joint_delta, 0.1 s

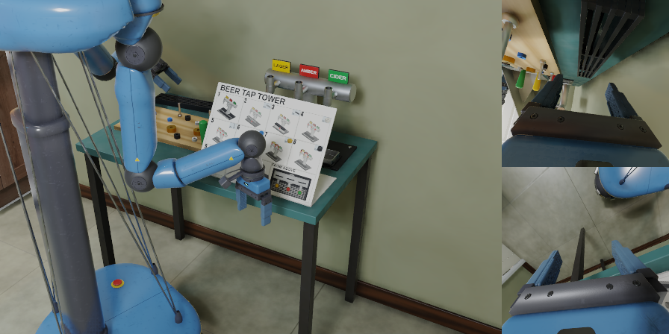R joints 41 -10 125 0 -113 -41, 290 -400 27, 1 -1 -100, 0 100 -1, 94. L joints 42 38 53 51 -104 -99, 578 442 88, 34 -71 -61, 90 43 0, 80. Torso joints 612. Base. Camera -593 -1433 969, 56 66 -50, 76 -65 -1

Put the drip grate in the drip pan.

L506513463491513477500 B500500500
